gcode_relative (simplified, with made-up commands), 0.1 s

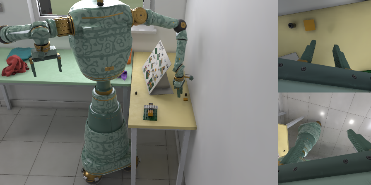R 361 -391 528, 1 1 -100, 0 -100 -1, 110. L 242 496 77, 11 10 -99, 67 -74 -1, 44. Base. Camera 1621 -495 1233, -74 36 -57, 42 91 2

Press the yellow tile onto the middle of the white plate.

T2 G91 G1 X-1.3 Y14.1 Z-6.1 A0.6 B-0.5 C4.3 S43.6
